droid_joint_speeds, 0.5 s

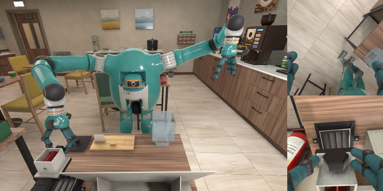R joints 92 66 -85 92 84 -67 -41, 574 -270 176, 27 -2 -96, 2 100 -1, 55, tips 0 -37 146, 12 35 146, -12 35 146. L joints 107 120 -73 108 -66 109 -39, 283 494 404, 0 0 -100, 58 -82 0, 126, tips 0 75 145, 12 -74 147, -12 -74 147. Torso joints 474. Base. Camera 999 91 601, -91 -3 -41, -2 100 -2

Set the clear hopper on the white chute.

[0.12, 0.02, 0.01, 0.56, -0.08, -0.17, 0.57, 0.00, 0.000, -0.070, 0.001, 0.000, 0.061, 0.003, 0.000, 0.061, 0.003, -0.02, -0.01, -0.02, 0.00, -0.01, -0.02, 0.00, 0.00, 0.000, 0.000, 0.000, 0.000, 0.000, 0.000, 0.000, 0.000, 0.000, 0.004, 0.000, 0.000, 0.000]
